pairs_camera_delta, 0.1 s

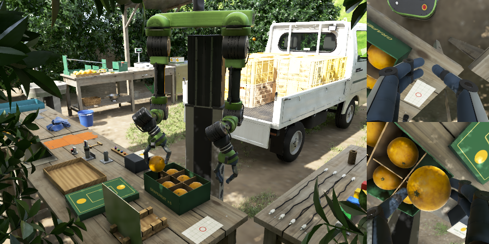R -129 194 1381, -3 95 30, -100 -5 7, 71, tips 0 -44 145, 12 44 147, -12 45 147. L 191 267 1290, -9 94 33, 93 20 -31, 14, tips 0 16 145, 12 -15 147, -12 -15 147. Base. Camera 1590, -1 -95 -30

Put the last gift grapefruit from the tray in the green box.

R: position x=+1 y=+4 z=+2 rotation rx=+0.1 ry=-0.5 rz=-0.2 grip=-15 thumb thumb_x=+0 thumb_y=+15 thumb_z=-2 index index_x=+0 index_y=-12 index_z=-1 middle middle_x=+0 middle_y=-14 middle_z=-1 | L: position x=+0 y=+0 z=+0 grip=-1 thumb thumb_x=+0 thumb_y=+0 thumb_z=+0 index index_x=+0 index_y=+0 index_z=+0 middle middle_x=+0 middle_y=+0 middle_z=+0 | base forward=+0 left=+0 turn_left=+0.0
